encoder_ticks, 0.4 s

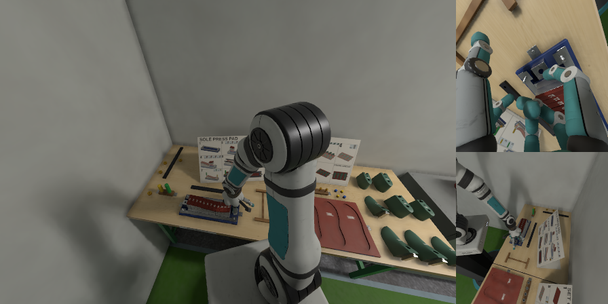R joints -12 16 143 -28 13 -28, 414 49 866, 18 -7 -98, 38 92 0, 79, tips 0 -106 139, 41 -13 147, -9 -13 117, 13 -18 90, -41 -14 147. Torso joints 683. Base. Camera 22 169 1634, 70 -16 -69, -23 -97 0
1911,2233,3677,1724,2193,1729,79,0,-106,139,41,-13,147,-9,-13,117,13,-18,90,-41,-14,147,683,0,0,2048

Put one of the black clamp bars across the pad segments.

1911,2233,3676,1725,2194,1728,93,0,-124,122,31,-10,147,-10,-14,113,12,-17,93,-31,-10,147,683,0,0,2048
